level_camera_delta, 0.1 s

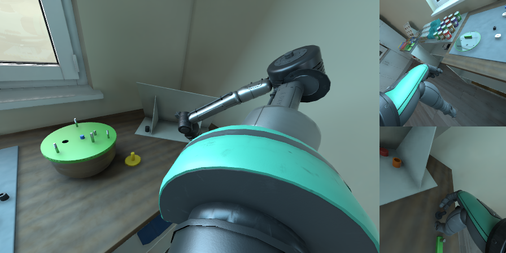R 127 440 488, 5 100 2, 89 -5 46, 39, tips 15 20 124, 24 74 125, 7 74 125, -10 40 66, -22 39 60. L -436 259 -381, 0 100 0, 99 0 15, 96, tips 15 12 123, 21 -106 124, 4 -106 125, -13 -107 122, -28 -104 102. Base. Head -69 28. Camera 471, 10 53 84, 98 -19 0

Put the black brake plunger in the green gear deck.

R500512500500500500499i500500500m500500500r499500500l500500500 L500500500 B500500500 E501500
